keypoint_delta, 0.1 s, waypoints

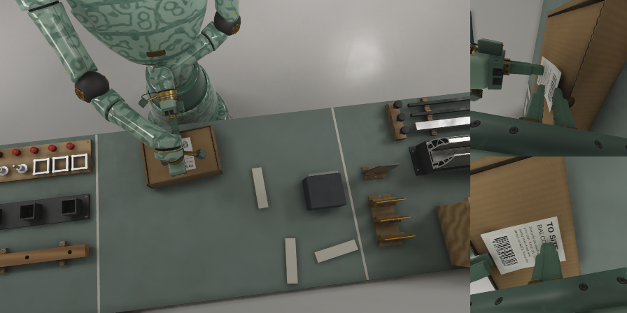R -188 1071 247, 0 100 -1, 21 -1 -98, 0. L -204 1064 345, 21 34 -91, -7 94 34, 14. Base. Camera 1160, 0 97 25, 100 0 0

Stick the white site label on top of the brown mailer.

R499507501501500504503500495 L500498516500498499499498500 B500501499
